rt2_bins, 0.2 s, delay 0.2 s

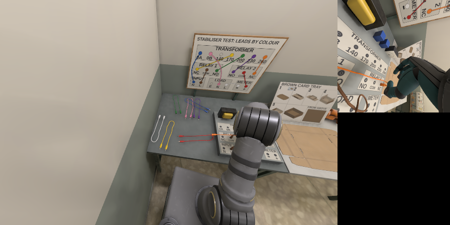R 509 -245 171, -20 -50 -84, 93 -37 0, 13, tips 14 21 90, 14 57 92, 5 36 62. Base. Camera 14 179 765, 62 17 -77, 26 -97 0

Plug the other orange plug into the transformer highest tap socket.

0 120 166 118 157 122 151 213 128 128 128 128 128 128 128 128 128 128 128 128
